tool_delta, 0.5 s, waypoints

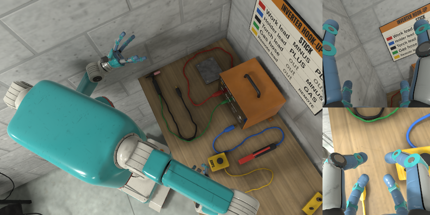R -16 1196 140, -9 68 72, 79 49 -37, 39, tips 0 -27 123, 26 0 123, 0 26 123, -26 0 123. L -251 812 598, 90 -30 31, 21 -31 -92, 126, tips 0 73 123, 73 0 123, 0 -73 123, -73 0 123. Base. Camera 1291, -16 92 36, 99 17 0

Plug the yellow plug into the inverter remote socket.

R446509502511486486501t500500500i501500500m500501500r499500500 L501500501500500500500
